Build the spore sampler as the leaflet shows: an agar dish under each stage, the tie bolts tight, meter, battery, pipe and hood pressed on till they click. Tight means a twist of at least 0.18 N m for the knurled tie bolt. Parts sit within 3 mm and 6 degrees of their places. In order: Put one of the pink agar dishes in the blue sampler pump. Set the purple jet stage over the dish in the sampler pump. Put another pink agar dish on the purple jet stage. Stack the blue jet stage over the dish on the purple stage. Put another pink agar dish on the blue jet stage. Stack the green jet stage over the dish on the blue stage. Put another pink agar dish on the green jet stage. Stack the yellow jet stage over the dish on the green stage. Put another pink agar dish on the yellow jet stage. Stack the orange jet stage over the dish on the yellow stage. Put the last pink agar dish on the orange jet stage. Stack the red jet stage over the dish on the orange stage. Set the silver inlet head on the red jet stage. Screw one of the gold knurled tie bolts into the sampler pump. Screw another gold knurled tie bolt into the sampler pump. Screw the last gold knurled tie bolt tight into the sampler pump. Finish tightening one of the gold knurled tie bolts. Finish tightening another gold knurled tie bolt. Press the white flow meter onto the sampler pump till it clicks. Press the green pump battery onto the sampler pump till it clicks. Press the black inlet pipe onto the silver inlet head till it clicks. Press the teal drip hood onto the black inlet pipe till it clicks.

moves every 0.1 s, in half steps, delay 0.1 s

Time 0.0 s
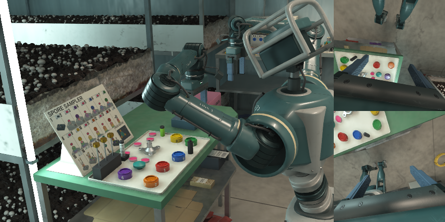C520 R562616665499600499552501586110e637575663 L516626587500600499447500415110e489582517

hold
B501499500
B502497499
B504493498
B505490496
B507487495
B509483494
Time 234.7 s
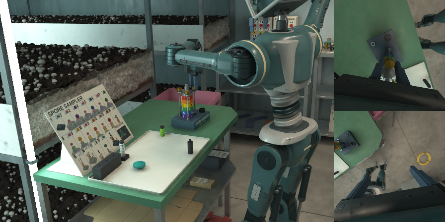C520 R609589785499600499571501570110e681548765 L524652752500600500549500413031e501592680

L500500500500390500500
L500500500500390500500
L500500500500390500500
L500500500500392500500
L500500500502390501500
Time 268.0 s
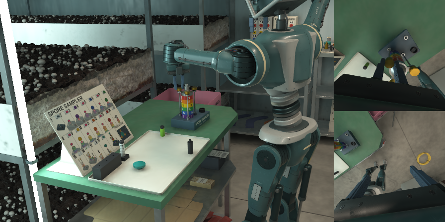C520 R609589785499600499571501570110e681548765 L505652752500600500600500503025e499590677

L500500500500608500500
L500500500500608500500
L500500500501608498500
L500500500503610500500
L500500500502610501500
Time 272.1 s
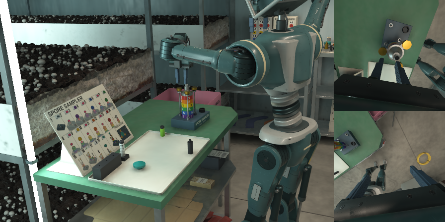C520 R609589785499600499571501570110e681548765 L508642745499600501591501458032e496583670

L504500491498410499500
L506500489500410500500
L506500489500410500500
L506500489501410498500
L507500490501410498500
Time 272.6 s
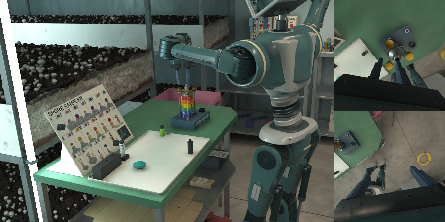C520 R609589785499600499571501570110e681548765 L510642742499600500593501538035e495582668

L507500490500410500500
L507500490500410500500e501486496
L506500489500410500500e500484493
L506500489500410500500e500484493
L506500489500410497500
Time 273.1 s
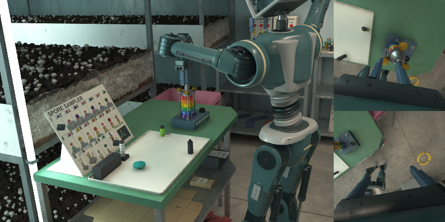C520 R609589785499600499571501570110e681548765 L512642739499600500535500594035e495579666

L506498492500410497500
L504500491500410500500
L507502490500410500500
L507510490501414498500
L504518491501420498500
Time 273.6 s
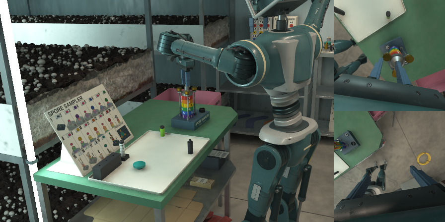C520 R609589785499600499571501570110e681548765 L513642737500600500456500590035e495576664

L503520492500438500500
L504516495498458499500
L504510498498478499500
L500504500500492500500
hold
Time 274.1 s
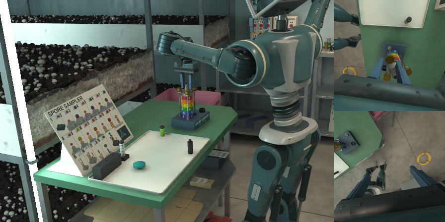C520 R609589785499600499571501570110e681548765 L514647735501600500418501558035e494577663

hold
hold
L498510499500500500497
L497520498
L498526499
L500522500
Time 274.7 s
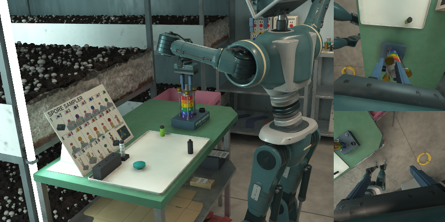C520 R609589785499600499571501570110e681548765 L514649735501600500418501557032e494578663

L500514500
hold
hold
L500500500500500500492
hold
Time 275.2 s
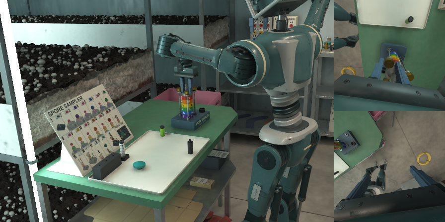C520 R609589785499600499571501570110e681548765 L514652735501600500418501557032e494579664

L500500500500500500492
L500500500500500500492
hold
L500500500500500500492
L500500500500508500500
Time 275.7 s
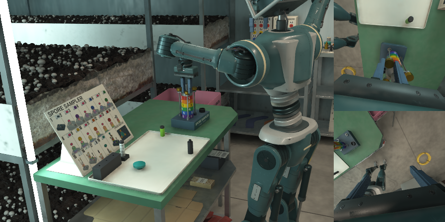C520 R609589785499600499571501570110e681548765 L514652735501600500418501557025e494579664

L500500500500544500500
L500500500500582500500
L500500500500602500500
L500500500500606500500e498506499
L500500500502606501500
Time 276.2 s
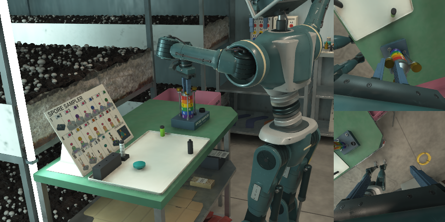C520 R609589785499600499571501570110e681548765 L514652735501600500464501593025e493581664

L501500498502608501500
L501500498502608501500
L501500498500608500500
L500500497500608500500
L500500497501608498500e498504496
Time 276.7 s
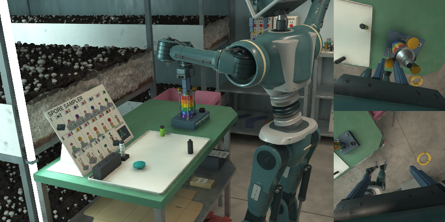C520 R609589785499600499571501570110e681548765 L514652735501600500556500583025e493583664

L500500497500608500500
L500500497502608501500
L500500497502610501500
L498500499500610500500
L498500499500610500500
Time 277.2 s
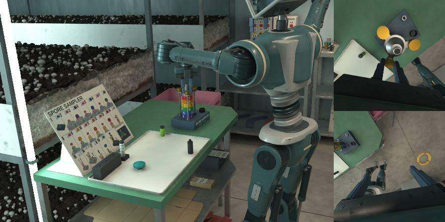C520 R609589785499600499571501570110e681548765 L514652735501600500600499501025e492585663

L498500499500608500500
L498500499502608501500e500498500
L498500499502610501500
L498500499502610501500
L498500499500610500500
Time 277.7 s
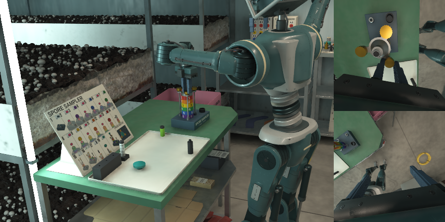C520 R609589785499600499571501570110e681548765 L514652735501600500558499418025e492586663

L498500499500610500500
L500500497502610501500
L501500498502610501500
L502500497500608500500
L502500497499610502500
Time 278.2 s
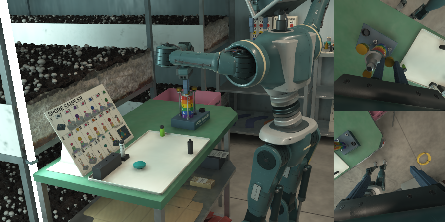C520 R609589785499600499571501570110e681548765 L514652735501600501466501406025e492589662

L501500496499606502500e500500500
L500500497500580500500
L498500496500552500500
L497500498500532500500
L497500498499520502500
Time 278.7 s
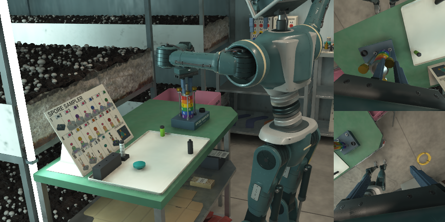C520 R609589785499600499571501570110e681548765 L514652735501600500413501451025e492589662

L497500498499514502500
L498500499499512502500
hold
hold
L497500498500502500510
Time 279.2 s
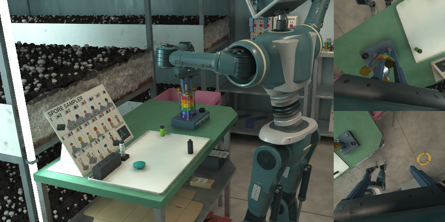C520 R609589785499600499571501570110e681548765 L514652735501600500409501459025e492590663

L497500498500502500507
hold
hold
hold
hold
hold
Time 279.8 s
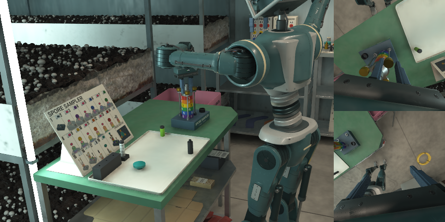C520 R609589785499600499571501570110e681548765 L514652735501600500409501459032e492590662

L498480499
L493462492499496502500
L468466466499480502500
L442488437500462500500
L426508422501454498500e477498410
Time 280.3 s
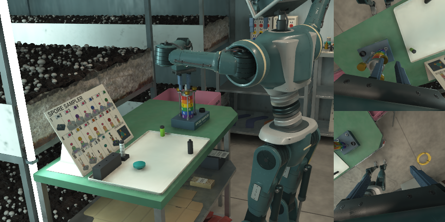C520 R609589785499600499571501570110e681548765 L509646730500600499413500451032e491587659

L423522420500452500503
L424528421500452500500
L426530422500452500500
L424532421500452500500
L424532418498452499500
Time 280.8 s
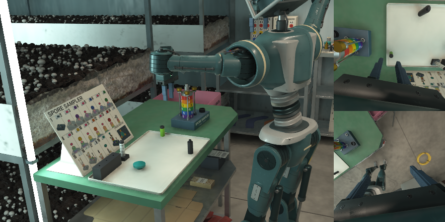C520 R609589785499600499571501570110e681548765 L489652709500600500442500418035e486589636

L424530418500452500500
L423532420499452502503
L423532420499452502500e510508443
L423530420500452500500e512504447
L424530421500454500500
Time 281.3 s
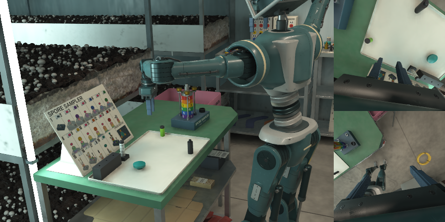C520 R609589785499600499571501570110e681548765 L469660688500600500483500401038e488593617

L424530421500454500500
L424530421499452502500
L424530421499452502503
L429528425500454500500
L434526428500458500500
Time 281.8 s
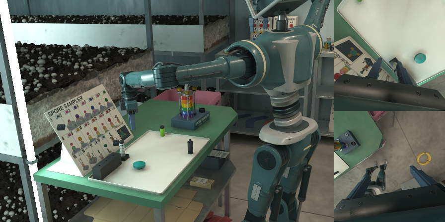C520 R609589785499600499571501570110e681548765 L449669667500600500526500404041e491596607

L448522443499466502500
L462514461499478502500
L482506481500488500500
L494502495
hold
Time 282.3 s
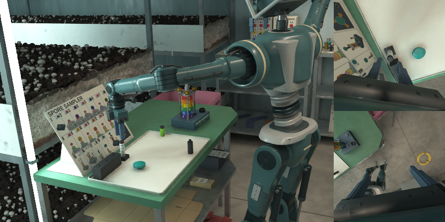C520 R609589785499600499571501570110e681548765 L438673656501600500548500412041e492598606

hold
hold
L504514501500500503486
L507528500
L506536499
L502534501
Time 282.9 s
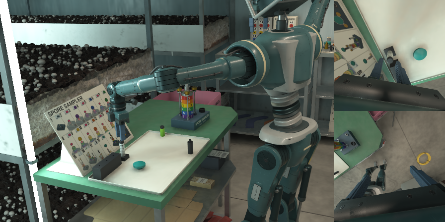C520 R609589785499600499571501570110e681548765 L439675656499600500548500412029e492599606

L500532500
L498528499
L500518500
Le499492504
hold
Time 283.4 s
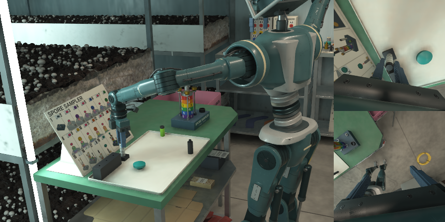C520 R609589785499600499571501570110e681548765 L439683656499600500548500412027e491601608

L498498499500500500473
hold
hold
hold
hold
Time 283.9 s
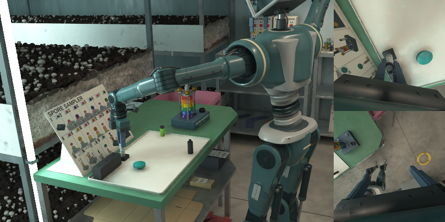C520 R609589785499600499571501570110e681547765 L439683656500600500548500412019e491600608

hold
L502482504
L507462510
L525454534500494500500
L541458558501486498500
L552460574500482500500
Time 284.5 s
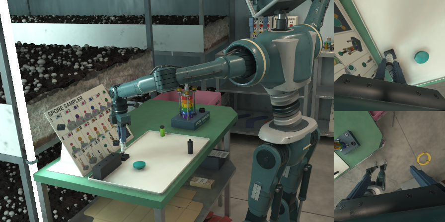C520 R609589785499600499571501570110e681547765 L441677659499600500549500413019e491598607

L556458582500480500500
L559458584500480500500
L558458586501482498500
Re498500499 L559460584501482498500e488482546
L559458584500480500500
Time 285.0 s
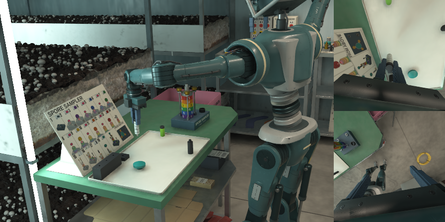C520 R609589785499600499571501570110e681547765 L456666680499600500563501422019e489595613

L558458583500480500500
L557458585501480498500
L558460583501480498500
L559458584500482500500
L559458584500482500500
